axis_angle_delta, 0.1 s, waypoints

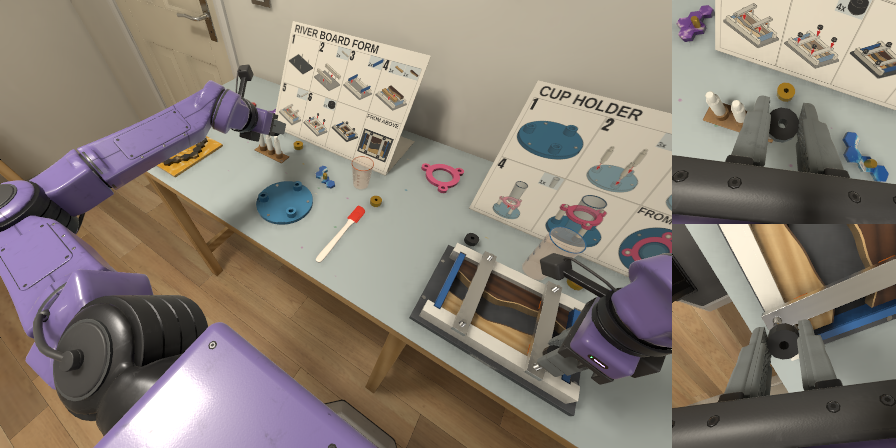R 384 -161 101, 0 0 -100, 97 -23 0, 28. L 566 543 125, 76 14 -64, 17 -99 -1, 28. Base. Head 34 52. Camera 112 43 547, 51 35 -78, 56 -83 0

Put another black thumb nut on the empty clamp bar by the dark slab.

right position: -0.7 0.3 -1.4; rotation: 0.85 0.27 0.46 0.4; gripper: 1.8
left position: -0.7 -7.8 0.0; rotation: -0.18 0.06 -0.98 2.8; gripper: 0.0
base: 0.0 0.0 0.0
head: -0.4 0.0
